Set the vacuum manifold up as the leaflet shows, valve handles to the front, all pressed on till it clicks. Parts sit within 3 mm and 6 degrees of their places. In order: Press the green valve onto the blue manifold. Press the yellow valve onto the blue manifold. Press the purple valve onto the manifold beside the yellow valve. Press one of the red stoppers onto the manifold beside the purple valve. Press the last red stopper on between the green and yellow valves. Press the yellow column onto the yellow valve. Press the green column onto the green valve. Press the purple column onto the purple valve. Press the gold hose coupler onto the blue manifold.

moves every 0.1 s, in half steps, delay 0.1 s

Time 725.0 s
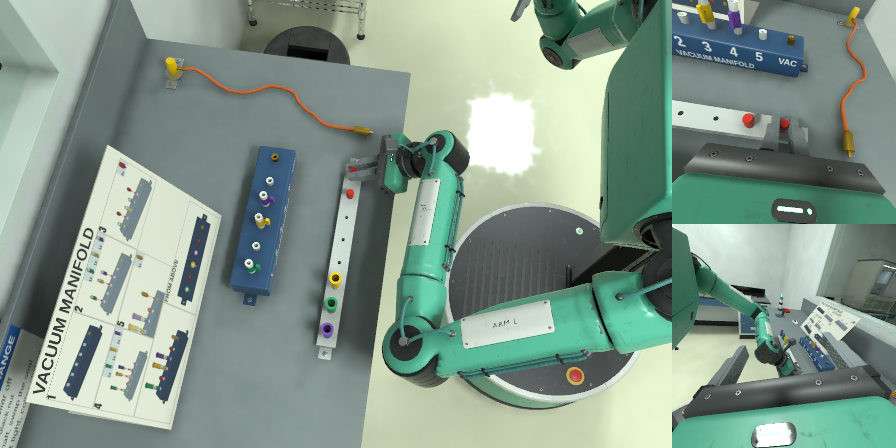C569 R566721439457508410414467538110e632798476 L509797394420559512515499599013e538761296

L493454499
L467436495
L439436490
L414444483
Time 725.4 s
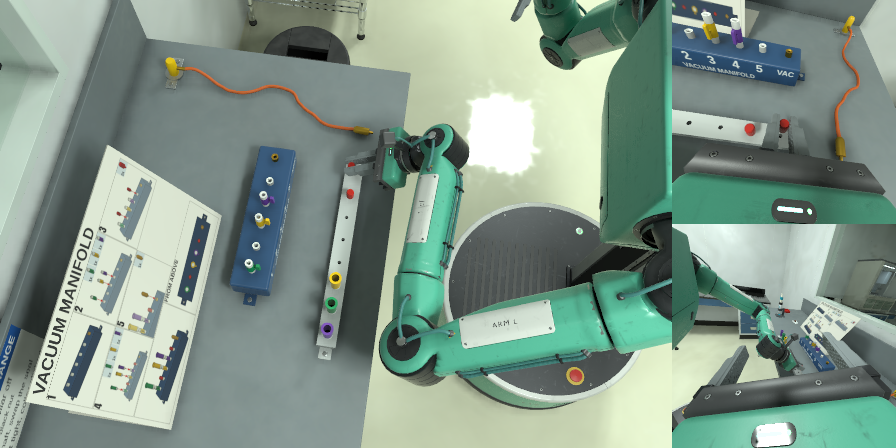C569 R566721439457508410414467538110e632798476 L506790394420559513515499599013e536758296

L405460478
L397474475
L401484473
L408490475
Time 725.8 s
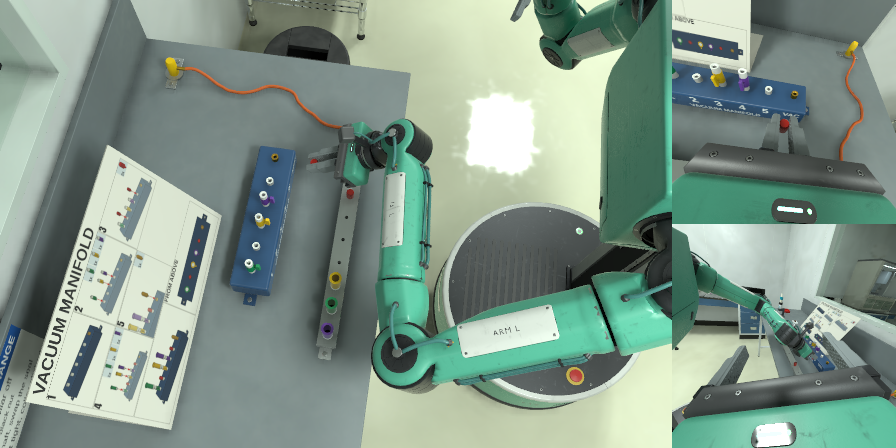C569 R566721439457508410414467538110e632798476 L487781390421559512515499599013e532749291

L420498476500500500500
L440502482
L463502490
L482500495
